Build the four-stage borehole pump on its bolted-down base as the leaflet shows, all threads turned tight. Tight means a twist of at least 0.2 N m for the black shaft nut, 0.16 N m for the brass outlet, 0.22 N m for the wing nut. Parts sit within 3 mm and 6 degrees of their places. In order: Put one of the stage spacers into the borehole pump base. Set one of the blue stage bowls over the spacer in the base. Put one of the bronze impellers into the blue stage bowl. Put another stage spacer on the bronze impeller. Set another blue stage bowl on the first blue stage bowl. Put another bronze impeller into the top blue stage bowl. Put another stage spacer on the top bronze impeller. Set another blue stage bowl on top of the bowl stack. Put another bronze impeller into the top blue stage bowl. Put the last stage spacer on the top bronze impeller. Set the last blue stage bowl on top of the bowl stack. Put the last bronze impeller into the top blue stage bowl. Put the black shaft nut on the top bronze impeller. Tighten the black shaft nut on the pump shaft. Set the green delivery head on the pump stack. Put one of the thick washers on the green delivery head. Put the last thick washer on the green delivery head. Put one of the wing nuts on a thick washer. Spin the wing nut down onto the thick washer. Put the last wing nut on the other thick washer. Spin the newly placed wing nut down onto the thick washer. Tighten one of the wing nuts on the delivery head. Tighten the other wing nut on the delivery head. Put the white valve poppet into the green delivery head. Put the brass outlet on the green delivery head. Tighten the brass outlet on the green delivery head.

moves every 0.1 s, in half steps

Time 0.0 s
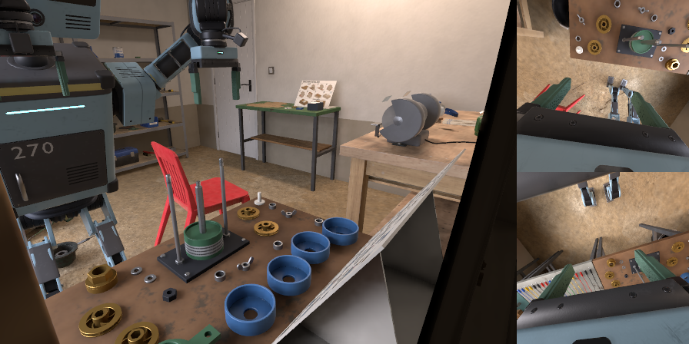C519 R377509411499600500573500568110e326471356 L471517446499600499427499432110e454469521

hold
Re508508497
Re518522493
Re525532490
R500500500
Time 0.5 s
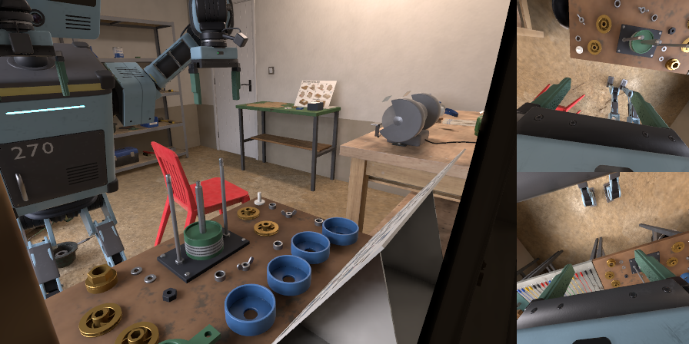C519 R377509411500600500573500568110e330475355 L471517446499600499427499432110e455469521

Re510512497
hold
hold
hold
B500501500
B500504500
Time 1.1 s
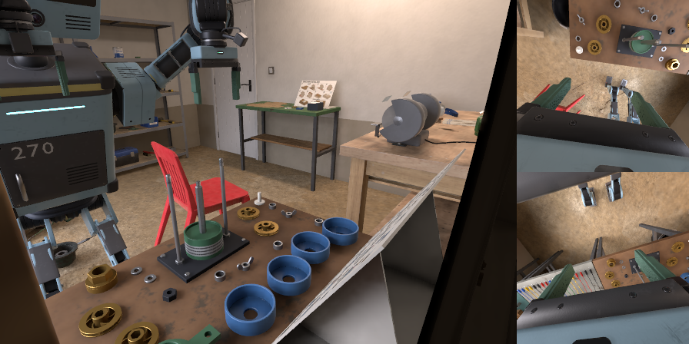C519 R377509411500600500573500568110e331477355 L471517446500600499427499432110e455469521

B501509501
B501514501
B501518501
B501522502
B502525502
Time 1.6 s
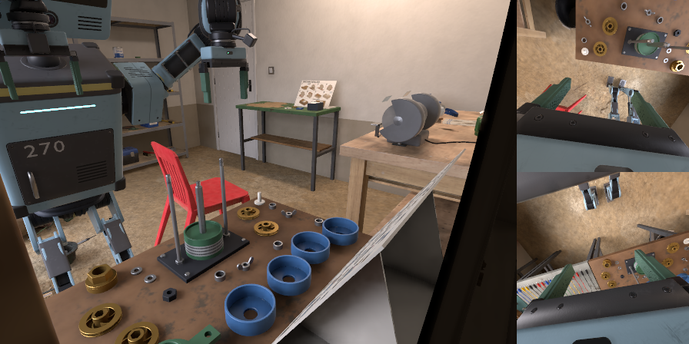C519 R383509416500600500573500569110e337477360 L477517451500600499427499432110e460469526

B502529502
B502532503
B502534503
B502535503
B503536503
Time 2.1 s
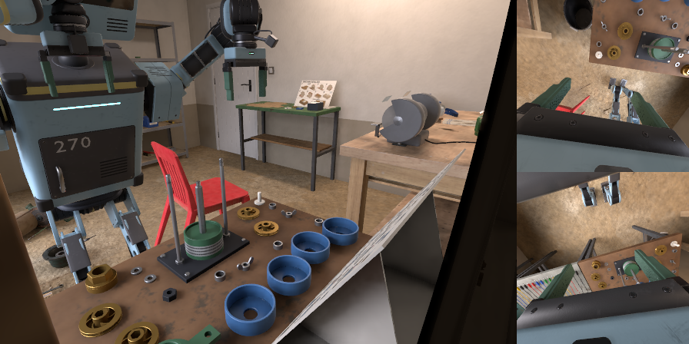C519 R397509428499600500572500569110e352477371 L491517464500600499427499431110e473469539

B503538503
B503538503
B502538503
B502537503
B502535502
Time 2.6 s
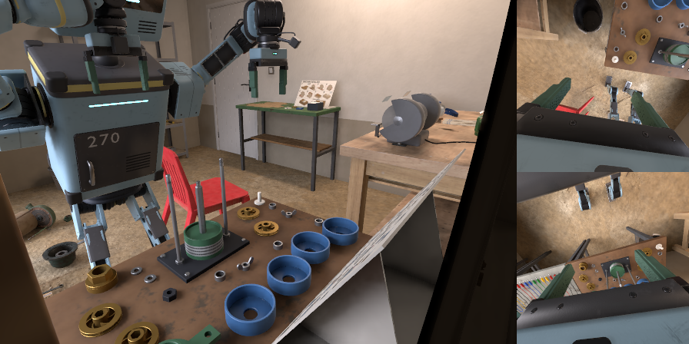C519 R413509442499600500571500570110e369477384 L507517479499600499428499430110e488469553

B502533502
B502532503
B502529503
B502525502
B502521501
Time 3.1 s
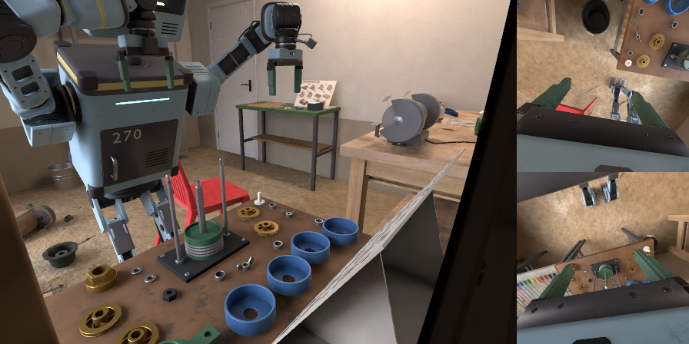C519 R427509453499600500571500571110e382477394 L520517491499600499429499430110e500469565

B501517501
B501513501
B501509501
B500505501
B503504501
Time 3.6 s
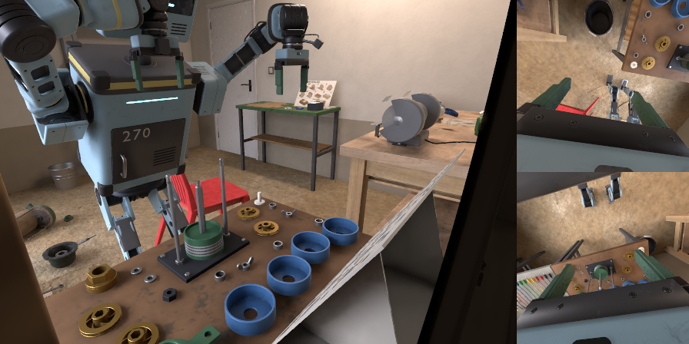C519 R432509457499600500570500571110e388477399 L525517495499600499429499429110e505469570

B512509502
B524517504
B534524507
B540529508
B543532509
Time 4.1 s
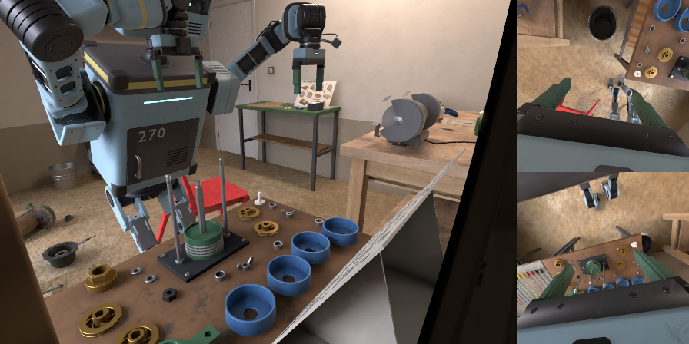C519 R449509455500600500569500572110e406477396 L541517495500600499430499428110e520469569

B541530508
B534525507
B526519505
B515511503
hold
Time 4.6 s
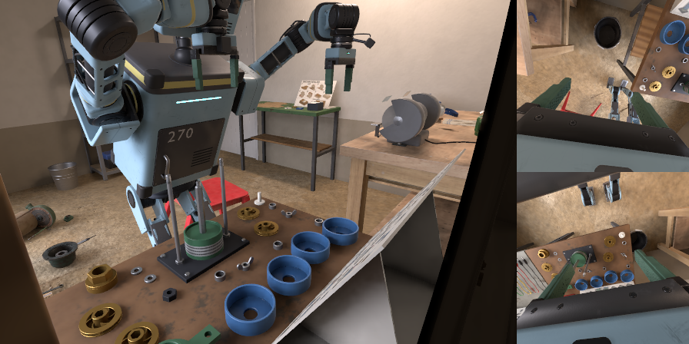C519 R472509454499600500567501574110e429477394 L563518496499600499432499427110e539469569

hold
hold
hold
hold
hold
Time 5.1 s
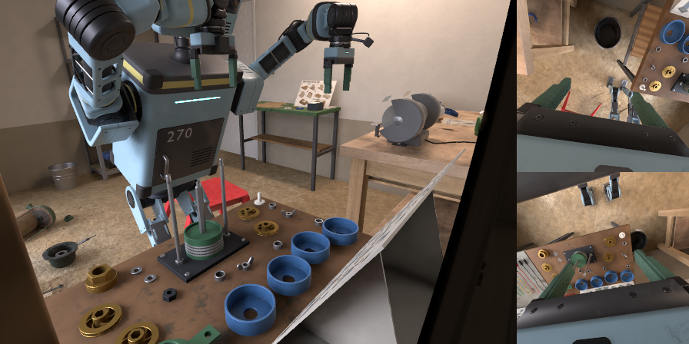C519 R470509454499600500567500574110e429477394 L562517496500600499432499427110e539469569

hold
hold
R506514502502508502460
R516534501502518502460
R528558502504536504460
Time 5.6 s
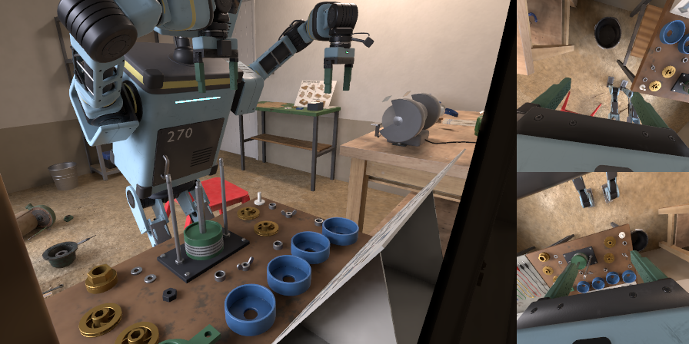C519 R472513454499600501572500569089e430478393 L562517496500600499432499427110e539469569

R534574506508552505460
R537580507513562507466e511526491
R536578506514568505500
R534572506514570503500
R534568506514570501500
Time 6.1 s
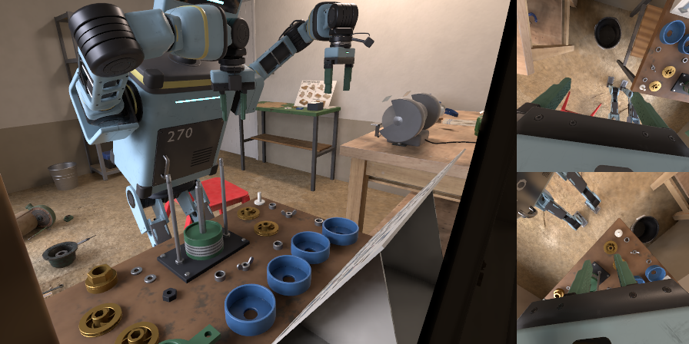C519 R480531456497599512597500526040e433486391 L562517496500600499432499427110e539469569

R534564506514570499500
R532562506514570497500e495518488
R532560504514570495500e493516488
R532560504514570495500e493514488
R532560504514570493500e500514494
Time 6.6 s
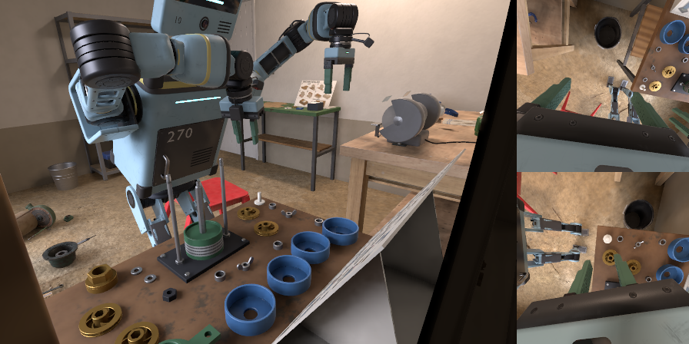C519 R490550457511597523589500455040e433491388 L562517496500600499432499427110e539469569

R534558502513570491500e500508496
R532560500511568489500
R532564500509568489500
R534564500507570487500
R534570498505570488500
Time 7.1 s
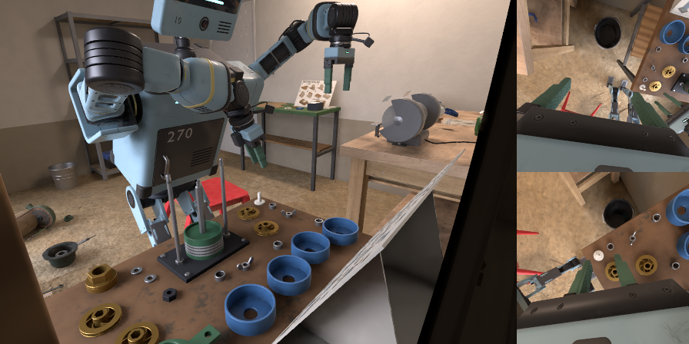C519 R500567457534593517544500410040e437494390 L562517496500600499432499427110e539469569

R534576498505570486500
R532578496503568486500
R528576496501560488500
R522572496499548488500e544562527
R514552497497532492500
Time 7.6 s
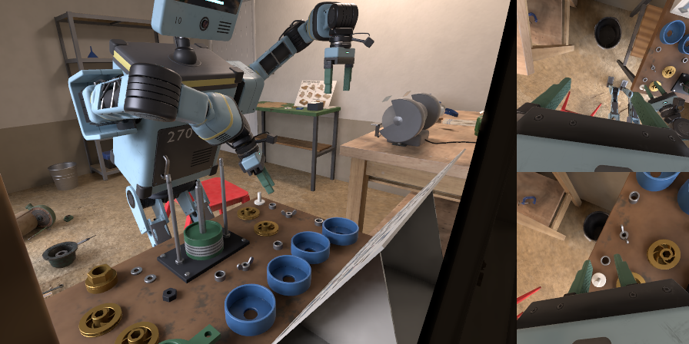C519 R507588456548587495488501401040e449509396 L562517496500600499432499427110e539469569

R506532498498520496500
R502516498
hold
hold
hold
